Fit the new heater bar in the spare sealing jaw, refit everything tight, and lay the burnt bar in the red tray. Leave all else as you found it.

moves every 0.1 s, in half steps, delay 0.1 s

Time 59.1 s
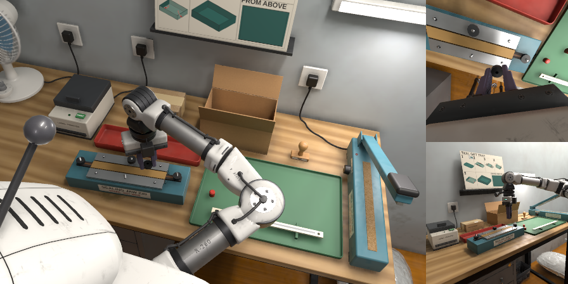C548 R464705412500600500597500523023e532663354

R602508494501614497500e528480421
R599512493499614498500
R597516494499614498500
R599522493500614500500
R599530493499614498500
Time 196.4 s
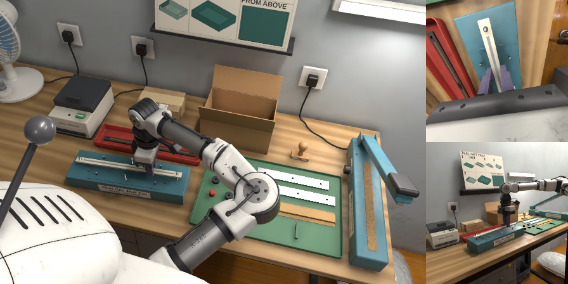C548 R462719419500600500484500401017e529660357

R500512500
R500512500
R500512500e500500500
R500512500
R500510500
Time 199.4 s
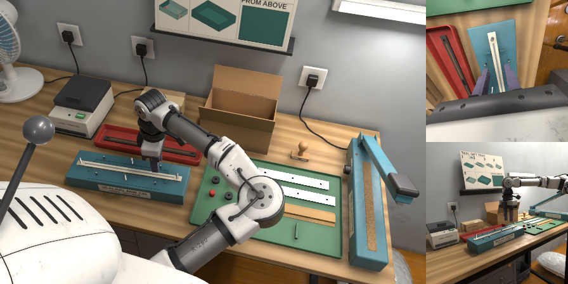C548 R470710418500600500492500400035e532657351

R611494480500456500500e537528432
R611502480499452498500e533532436
R611508480500452500500e528532439
R611512480500452500500e526536440
R610520478500452500500e521536445
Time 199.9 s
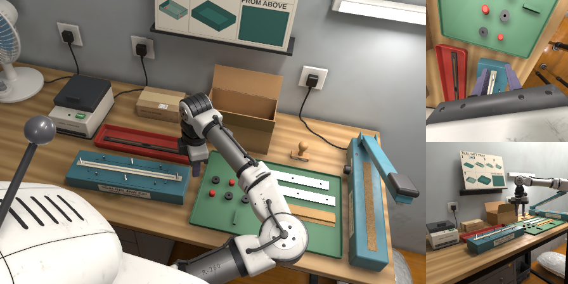C548 R497708413500600500530500405035e541665335

R608526479500452500500e519538448
R605536481500454500500e515540454
R598544482500458500500e512540458
R584554485499464498500e509538469
R565558487501470497500e507534470
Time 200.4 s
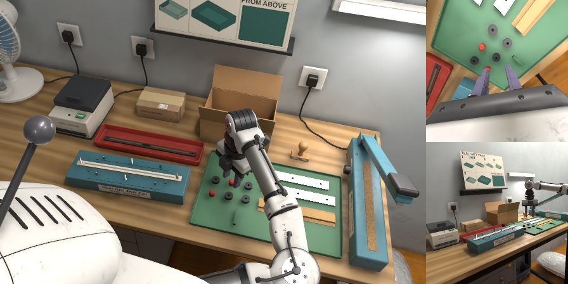C548 R524716408499600500565501424035e546675322

R541558493502480499500e504530482
R525552496502490499500
R511538499
R502524499
R500510500
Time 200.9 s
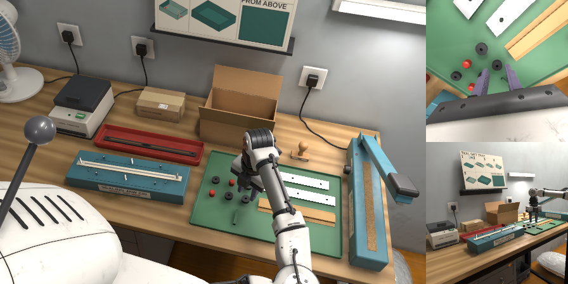C548 R534729407500600500576500435035e547682317

hold
hold
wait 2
R498512501
R498524501
R498530501
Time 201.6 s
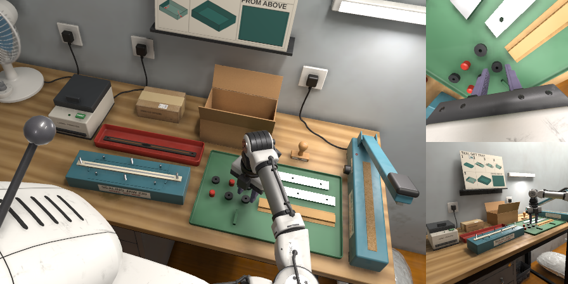C548 R534731407500600500576500435035e547683317

R500524500500500500484
R500514500
hold
hold
hold
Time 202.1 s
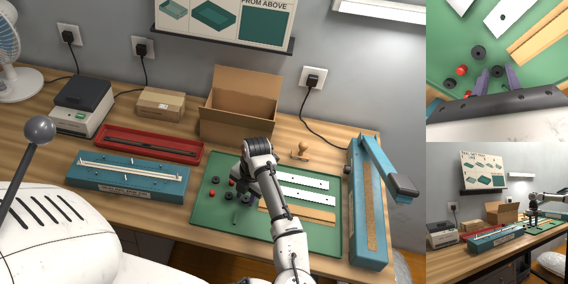C548 R534736407500600500576500435035e547686317

hold
hold
R500500500500500500494
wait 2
R500488500
R500472500
R496448500e498468505
R487432502498496501500e497458508
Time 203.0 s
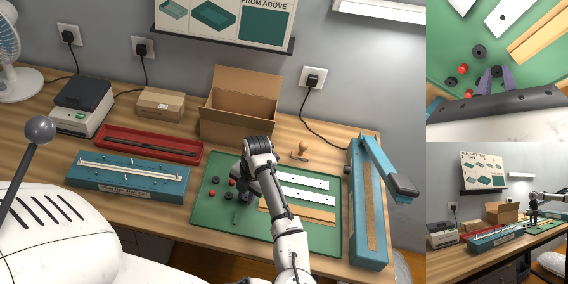C548 R534733407500600501576500435023e547685317

R459424507498484501500
R430428513500472500500e493458530
R406444518500464500500e488442535
R397456518500462500500e485442541
R391466519500458500500e485462550
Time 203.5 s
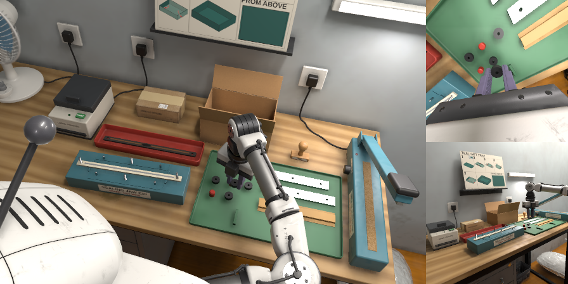C548 R522717409500600500585500448023e546674322

R389472520501456502500e485484559
R387478521499454503500e483490564
R387482521498454501500e478490572
R387486521500452500500e472488574
R386488519500450500500e469490576
